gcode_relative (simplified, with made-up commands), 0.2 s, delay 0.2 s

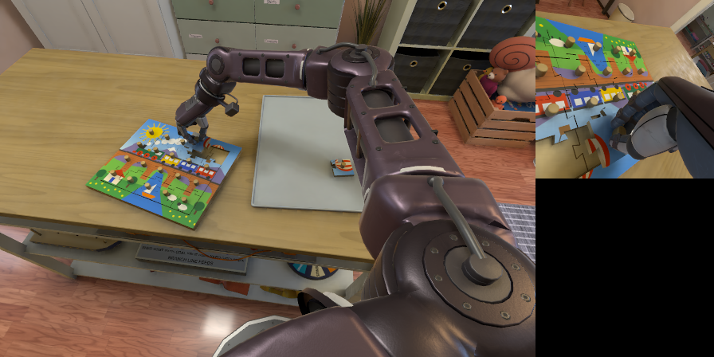R 582 -155 60, 3 0 -100, 35 94 1, 5, tips 12 30 105, 20 48 106, 5 48 105, -8 35 51, -18 34 46. Base. Head -34 55. Camera 111 -43 531, 47 -32 -82, -57 -82 0

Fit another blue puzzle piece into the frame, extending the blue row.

G91 G1 X0.7 Y-0.6 Z-7.8 A-0.2 B0.5 C0.2 S0.0
